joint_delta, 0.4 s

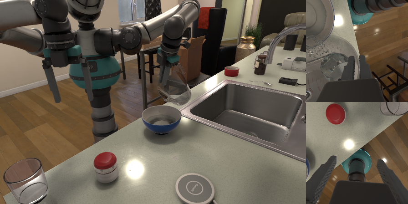R joints 112 12 -92 83 -69 95 -109, 400 32 213, 0 0 -100, 0 -100 0, 80. L joints 30 117 -27 134 127 -91 -26, 153 306 152, -33 -15 -93, -74 -57 35, 9. Torso joints 264. Camera 909 235 437, -89 3 -45, 6 100 -4

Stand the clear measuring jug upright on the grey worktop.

R501500500500500501500500 L573533434513505523458492 T499
